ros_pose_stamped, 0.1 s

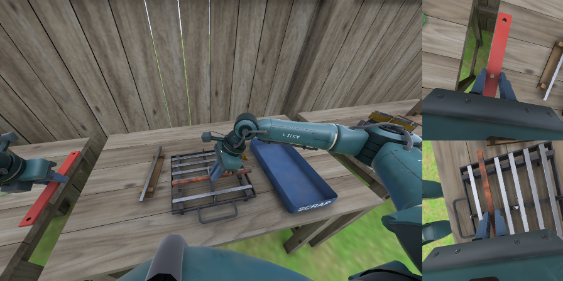R 420 -97 101, 0 41 -91, 100 -2 -1, 12. L 481 386 136, 42 -1 -91, -1 -100 0, 28. Base. Head -13 40. Camera 113 -18 523, 75 -17 -64, -22 -98 0
right_pose: {position: {x: 0.4200, y: -0.0971, z: 0.1014}, orientation: {x: -0.698, y: -0.684, z: -0.150, w: 0.150}}
right_gripper: {position: 0.0115}
left_pose: {position: {x: 0.4805, y: 0.3863, z: 0.1360}, orientation: {x: 0.977, y: -0.006, z: 0.213, w: 0.003}}
left_gripper: {position: 0.0276}
base: {forward: 0.0000, left: 0.0000, turn_left: 0.000}
head: {pan: -0.220, tilt: 0.700}

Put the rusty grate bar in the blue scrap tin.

right_pose: {position: {x: 0.4228, y: -0.1242, z: 0.1215}, orientation: {x: -0.733, y: -0.650, z: -0.143, w: 0.139}}
right_gripper: {position: 0.0000}
left_pose: {position: {x: 0.4800, y: 0.3861, z: 0.1376}, orientation: {x: 0.977, y: -0.006, z: 0.214, w: 0.003}}
left_gripper: {position: 0.0000}
base: {forward: -0.0001, left: 0.0001, turn_left: 0.000}
